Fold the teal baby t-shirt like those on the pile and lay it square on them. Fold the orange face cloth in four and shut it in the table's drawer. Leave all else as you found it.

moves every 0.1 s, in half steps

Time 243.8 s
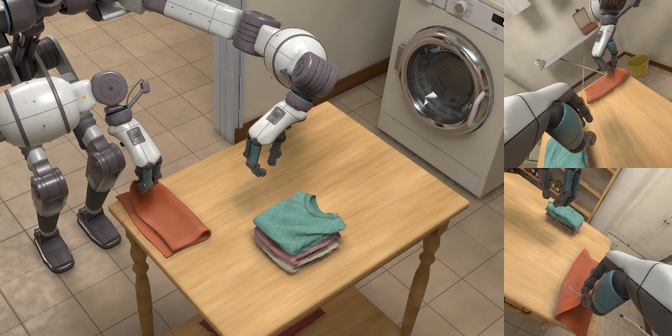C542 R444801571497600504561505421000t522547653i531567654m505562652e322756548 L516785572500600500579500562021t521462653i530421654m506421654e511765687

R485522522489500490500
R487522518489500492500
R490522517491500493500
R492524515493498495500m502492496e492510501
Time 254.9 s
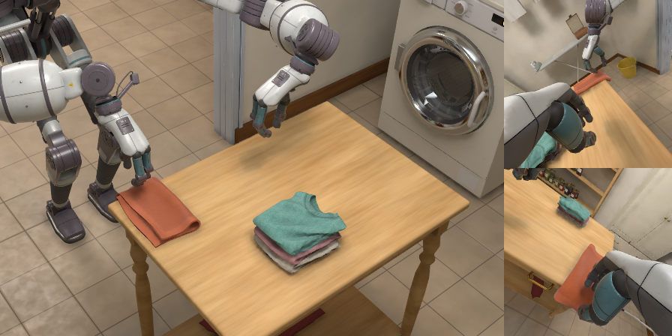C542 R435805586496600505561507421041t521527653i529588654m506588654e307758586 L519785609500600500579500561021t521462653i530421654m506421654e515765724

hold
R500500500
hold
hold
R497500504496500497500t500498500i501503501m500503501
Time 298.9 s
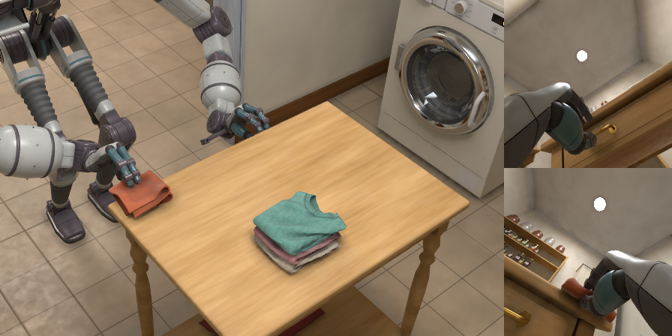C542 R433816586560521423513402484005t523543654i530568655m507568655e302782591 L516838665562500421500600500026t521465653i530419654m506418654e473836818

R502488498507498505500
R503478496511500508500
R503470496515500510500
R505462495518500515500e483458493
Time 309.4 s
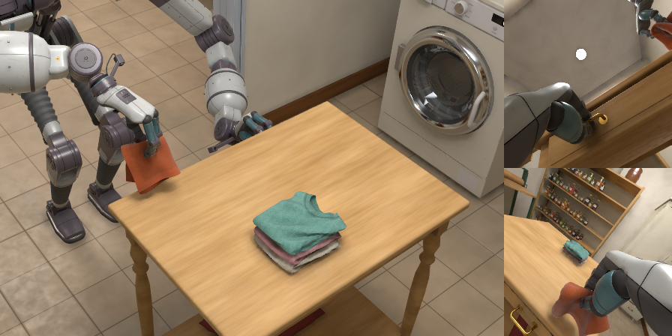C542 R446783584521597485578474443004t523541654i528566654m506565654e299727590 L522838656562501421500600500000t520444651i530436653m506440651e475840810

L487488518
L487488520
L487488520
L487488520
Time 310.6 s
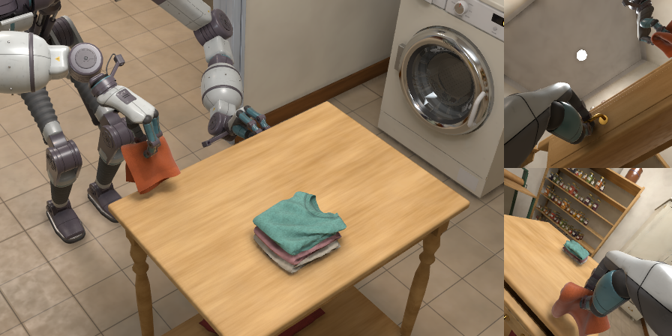C542 R446783584521597485578474442004t523541654i528566654m506565654e299727590 L517838663562501421500600500000t520444651i530436653m505440651e474838817

hold
hold
L497486510
L494486511
L490488515498500498500
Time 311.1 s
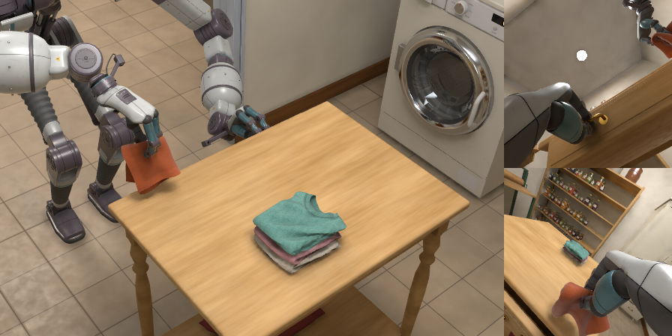C542 R446783584521597485578474443004t523541654i528566654m506565654e299727590 L516838663562500421500600500000t520444651i530436653m505440651e474838817

L490488517
L490488517498500498500
L490488517
L490488517
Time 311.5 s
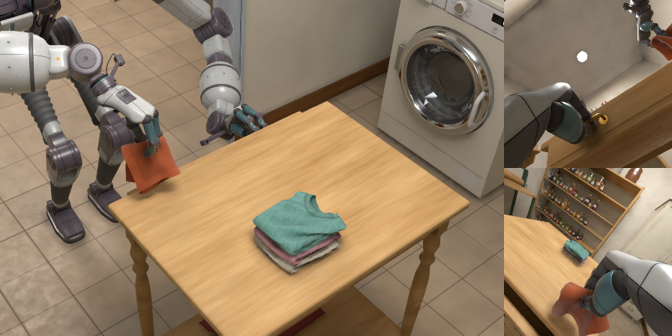C542 R446783584521597485578474443004t523541654i528566654m506565654e299727590 L515838665562499421501600500000t520444651i530436653m505440651e473837819

L490488517
L490488517
L488488516
L488490516
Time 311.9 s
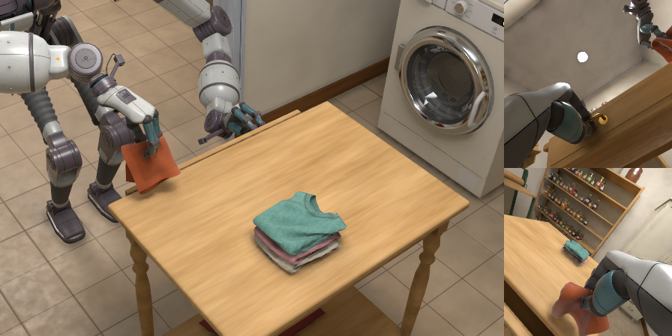C542 R446783584521597485578474443004t523541654i528566654m506565654e299727590 L513838667562499421501600500000t520444651i530436653m505440651e473837820

L490490517
L490490515
L490490515
L490490517
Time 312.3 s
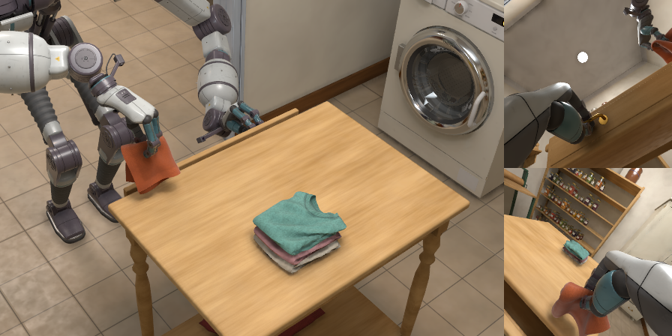C542 R446783584521597485578474443004t523541654i528566654m506565654e299727590 L512838669562499421501600500000t520444651i530436653m505440651e472836822

L488490516
L488490516
L488490516
L488490516
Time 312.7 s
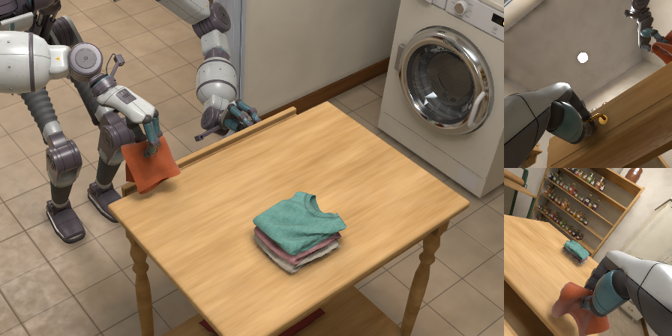C542 R446783584521597485578474443004t523541654i528566654m506565654e299727590 L510838671562499421501600500000t520444651i530436653m505440651e472835824

L490490517
L490490517
L488490516
L488490516
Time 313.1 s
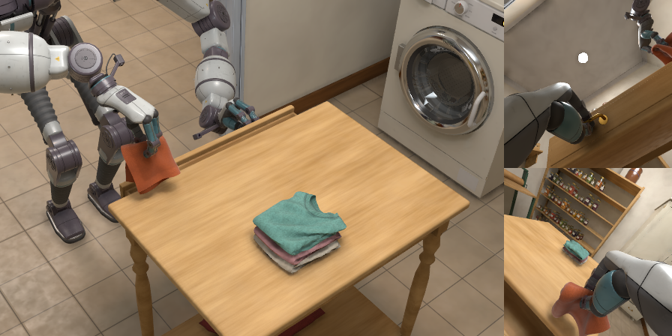C542 R446783584521597485578474443004t523541654i528566654m506565654e299727590 L509838673562499422501600500000t520444651i530436653m505440651e471834826

L488490516
L490490517
L490490517
L488492516
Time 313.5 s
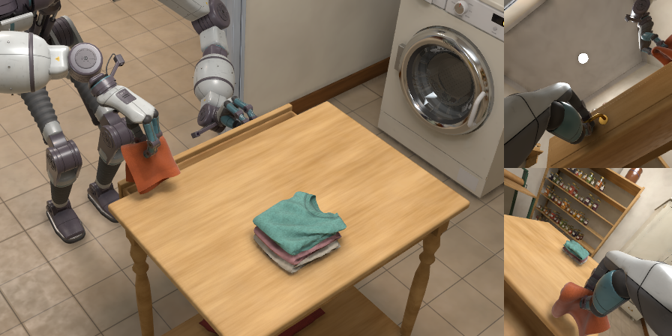C542 R446783584521597485578474442004t523541654i528566654m506565654e299727590 L507838675562499421501600500000t520444651i530436653m505440651e471833828

L488492516
L490492517
L490492515
L490492515
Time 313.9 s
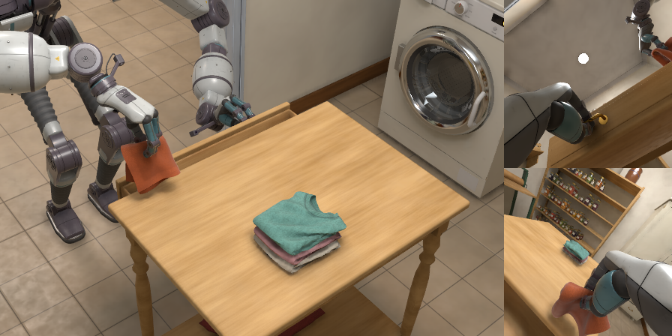C542 R446783584521597485578474443004t523541654i528566654m506565654e299727590 L506838677562499422501600500000t520444651i530436653m505440651e471833829

L488492516
L488492516
L488492516
L490492517
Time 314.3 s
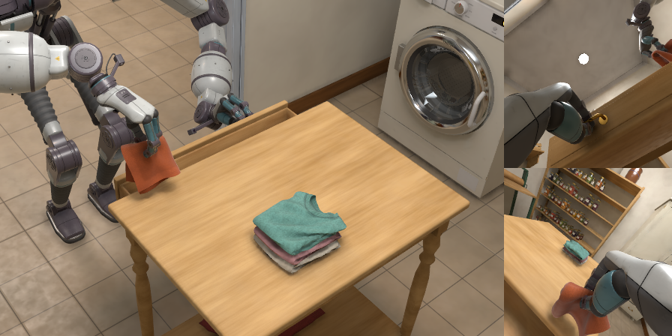C542 R446783584521597485578474443004t523541654i528566654m506565654e299727590 L504838679562499422500600500000t520444651i530436653m505440651e470832831

L490492517
L490492515
L488492516
L488492516
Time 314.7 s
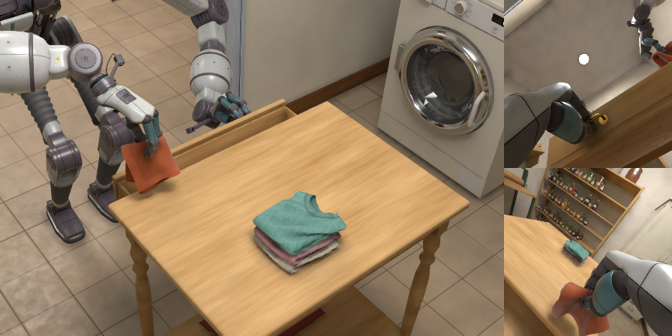C542 R446783584521597485578474443004t523541654i528566654m506565654e299727590 L503838681562499422501600500000t520444651i530436653m505440651e470831832

L488492516
L490492515
L490492515
L488494516
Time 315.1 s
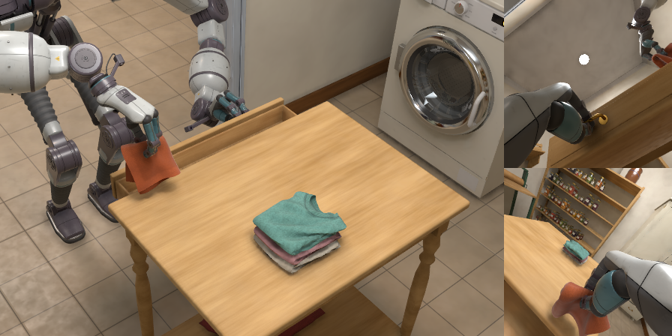C542 R446783584521597485578474443004t523541654i528566654m506565654e299727590 L501838683562499422501600500000t520444651i530436653m505440651e470830834

L488494516
L488494516
L490494517
L490494517
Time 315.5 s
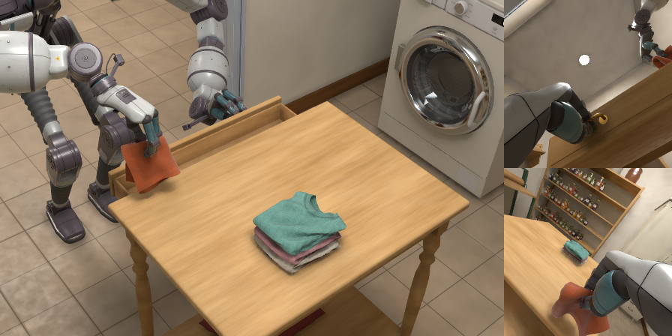C542 R446783584521597485578474443004t523541654i528566654m506565654e299727590 L499838685562499421501600500000t520444651i530436653m505440651e469829836

L488494514
L488494514
L488494516
L488494516
